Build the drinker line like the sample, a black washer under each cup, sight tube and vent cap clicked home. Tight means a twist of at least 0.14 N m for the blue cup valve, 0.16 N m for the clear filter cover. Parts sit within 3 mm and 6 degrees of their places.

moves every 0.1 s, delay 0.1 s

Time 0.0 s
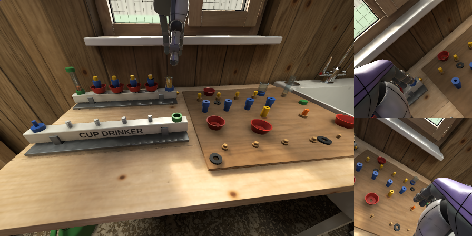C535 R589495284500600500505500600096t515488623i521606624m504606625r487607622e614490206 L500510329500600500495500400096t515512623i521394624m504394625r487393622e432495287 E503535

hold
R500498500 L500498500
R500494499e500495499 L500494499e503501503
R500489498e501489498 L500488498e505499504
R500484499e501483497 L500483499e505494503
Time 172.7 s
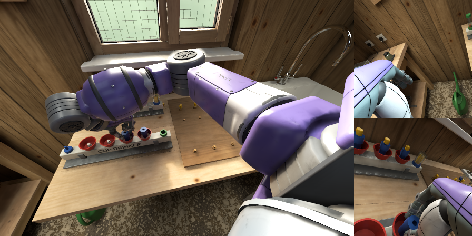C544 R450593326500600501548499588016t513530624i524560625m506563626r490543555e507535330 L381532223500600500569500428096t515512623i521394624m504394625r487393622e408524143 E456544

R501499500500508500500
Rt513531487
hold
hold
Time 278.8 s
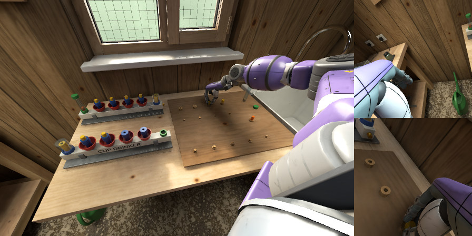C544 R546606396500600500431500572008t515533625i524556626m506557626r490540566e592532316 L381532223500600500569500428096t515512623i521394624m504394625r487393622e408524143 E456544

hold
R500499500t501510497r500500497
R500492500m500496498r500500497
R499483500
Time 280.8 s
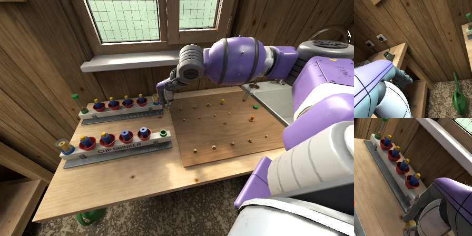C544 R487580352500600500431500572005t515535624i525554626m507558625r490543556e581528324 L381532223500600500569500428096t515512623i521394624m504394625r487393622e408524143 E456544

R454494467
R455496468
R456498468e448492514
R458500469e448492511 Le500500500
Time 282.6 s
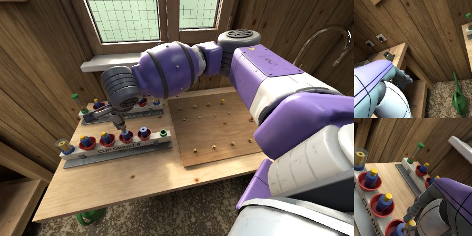C544 R450583325500600500431500572006t515536624i524555626m506558625r490543556e537526337 L381532223500600500569500428096t515512623i521394624m504394625r487393622e408524143 E456544

R500505500
R500505500
R500505500
R500505500
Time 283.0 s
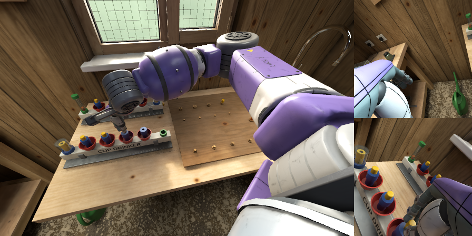C544 R450585325500600500431500572006t515536624i524555626m506558625r490543556e537527337 L381532223500600500569500428096t515512623i521394624m504394625r487393622e408524143 E456544

R500505500
R500505500
R500504500
R500503500
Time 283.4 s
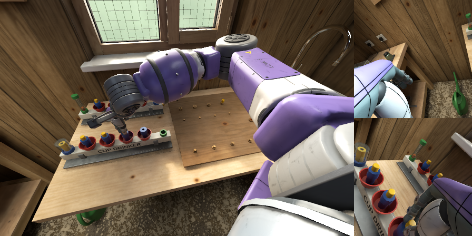C544 R450587325500600500431500572006t515536624i524555626m506558625r490543556e537528337 L381532223500600500569500428096t515512623i521394624m504394625r487393622e408524143 E456544

hold
Rt501511496
R500500500t501512496
Ri498493497
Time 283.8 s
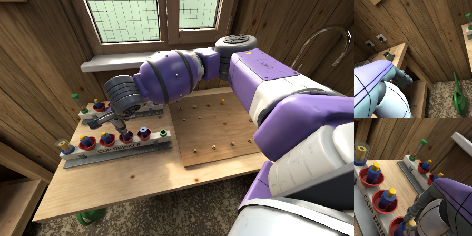C544 R450588325500600500431500572006t515536624i524555626m506558625r490543556e537528337 L381532223500600500569500428096t515512623i521394624m504394625r487393622e408524143 E456544

hold
hold
hold
hold
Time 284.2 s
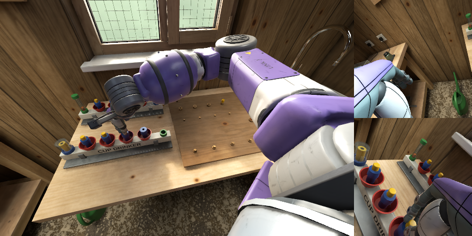C544 R450588325500600500431500572005t515536624i524555626m506558625r490543556e537528337 L381532223500600500569500428096t515512623i521394624m504394625r487393622e408524143 E456544

Rt501506498i499496499m500497499
R500499500t500499500i500499500m500499500
Ri500501500m500501500
R500498500t500499500i500502500m500502500
R500492500t500499500i500503500m500503500
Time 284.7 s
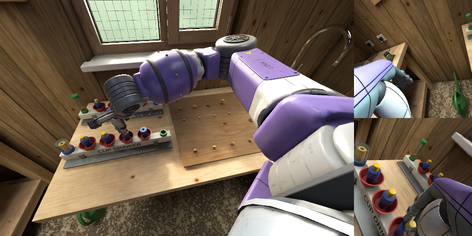C544 R450587325500600500431500572008t515534625i525556626m506558626r490543556e537528337 L381532223500600500569500428096t515512623i521394624m504394625r487393622e408524143 E456544

R501486501t500498500i500503500m500503500
R507486504t500492500i500511500m500508500r500499504
R514489509i499511500m500508500r500499505
R525493516m500506500r500499505
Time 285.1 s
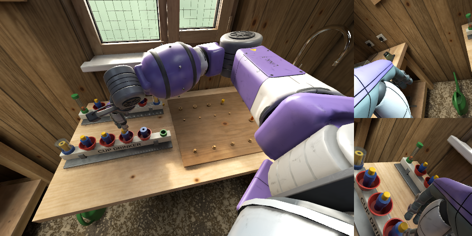C544 R452582326500600500431500572019t515529625i524563626m506564626r490542558e539526337 L381532223500600500569500428096t515512623i521394624m504394625r487393622e408524143 E456544

R535497522r500499505
R541501526r500499505e551501492
R544504528r500499504e552503488
R544505528e550504484
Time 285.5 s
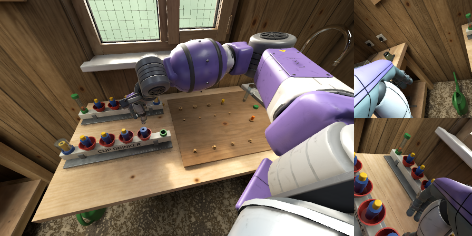C544 R467581336500600500431500572028t515526624i524569626m506568626r490541565e556526335 L381532223500600500569500428096t515512623i521394624m504394625r487393622e408524143 E456544

R545507528
R546509529
R545511528
R544509528
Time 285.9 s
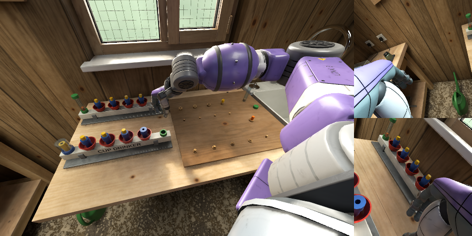C544 R487585349500600500431500572028t515525625i524569626m506568626r490540566e577529327 L381532223500600500569500428096t515512623i521394624m504394625r487393622e408524143 E456544

R544510527
R546511529
R545511529
R545511529
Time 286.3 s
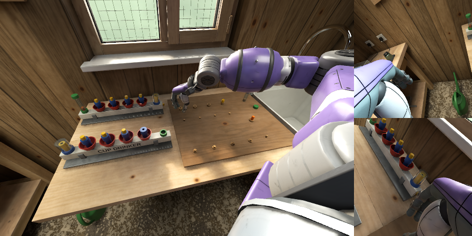C544 R506589361500600500431500572028t515525625i524569626m506568626r490540566e591530317 L381532223500600500569500428096t515512623i521394624m504394625r487393622e408524143 E456544

R544512528
R543511528
R545512528e509503490
R544511527e506504493 Le500499500
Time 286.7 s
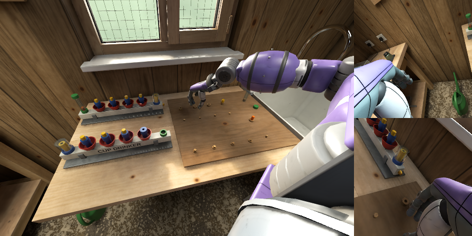C544 R525594373500600500431500572028t515525625i524569626m506568626r490540566e598530310 L381532223500600500569500428096t515512623i521394624m504394625r487393622e408524143 E456544

R544511528e503503496
R544511529e499501500
R545513528
R545511528
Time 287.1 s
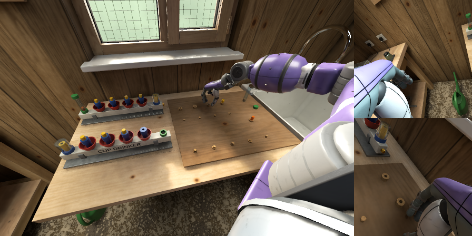C544 R544599385500600500431500572028t515525625i524569626m506568626r490540566e599532308 L381532223500600500569500428096t515512623i521394624m504394625r487393622e408524143 E456544

R544512527
R539511525
R533510521
R523508515
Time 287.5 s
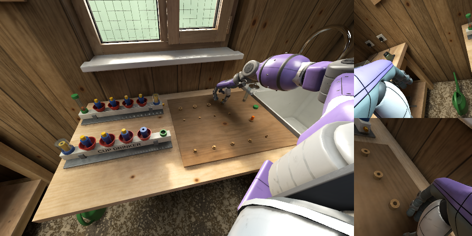C544 R562604396500600500431500572028t515525625i524569626m506568626r490540566e596532312 L381532223500600500569500428096t515512623i521394624m504394625r487393622e408524143 E456544

R514507509
R506505505
hold
R500500500
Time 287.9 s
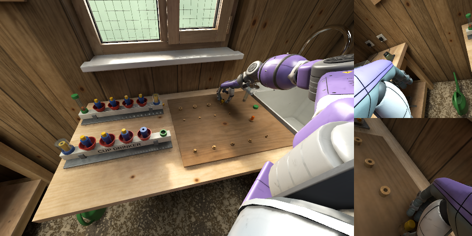C544 R567606400500600500431500572028t515525625i524569626m506568626r490540566e592533316 L381532223500600500569500428096t515512623i521394624m504394625r487393622e408524143 E456544

hold
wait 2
Rt500506500i500493500m500494500
hold
Ri500493500m500494500
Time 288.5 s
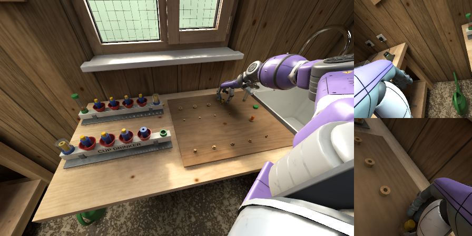C544 R567606400500600500431500572026t515526625i524568626m506568626r490540566e592533316 L381532223500600500569500428096t515512623i521394624m504394625r487393622e408524143 E456544

Rt500505500i500492500m500494500
Rt500505500i500493500m500494500
Ri500492499m500494500
Ri500494499m500494500
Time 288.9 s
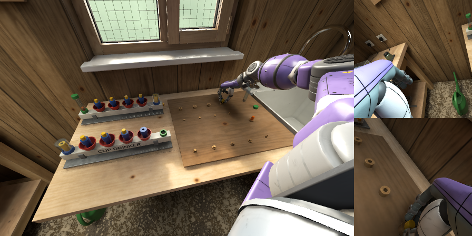C544 R567606400500600500431500572010t515533625i524558626m506559626r490540566e592533316 L381532223500600500569500428096t515512623i521394624m504394625r487393622e408524143 E456544

Rt500500499i500498499m500496499
Rt501507498i499496499m500498499
Rt502512496i499495498m500498497r500500498
Rm500498498r500500497
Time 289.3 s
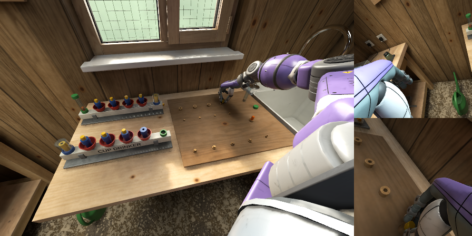C544 R567606400500600500431500572008t514532625i524555626m506556626r490540566e592533316 L381532223500600500569500428096t515512623i521394624m504394625r487393622e408524143 E456544

Rt501510497m500497498
R500496500i498494498r500500497
R500488500t501508498r500500497
R496481497
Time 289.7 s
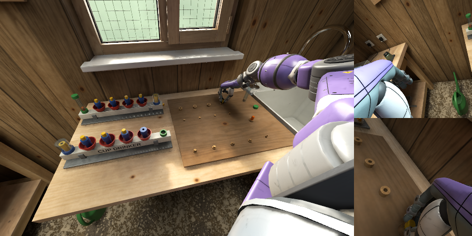C544 R567606400500600500431500572006t515535624i525556626m506557625r490540563e592532316 L381532223500600500569500428096t515512623i521394624m504394625r487393622e408524143 E456544

R488479492r500500497
R478480484
R467482477
R460484472t502510497i498493497m500496498r500501498e512501485
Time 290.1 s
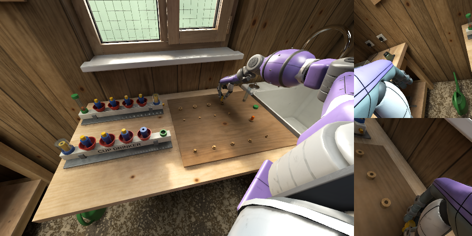C544 R562598396500600500431500572006t514535624i524556626m506556625r490540559e597532311 L381532223500600500569500428096t515512623i521394624m504394625r487393622e408524143 E456544

R456486469t502512497i498492497m500495498e509501488
R455487468i499494498r500501498e506501492
R454487468m500494497r500501499e503499496
R455489468e500499500
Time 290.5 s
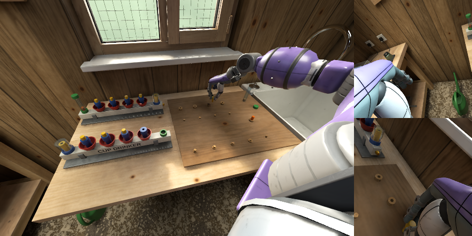C544 R544591384500600501431500572006t515535624i524554626m506557625r490541557e601532306 L381532223500600500569500428096t515512623i521394624m504394625r487393622e408524143 E456544

R454489468m499493497r500501499e497499504
R454490469
R454490468
R454490467
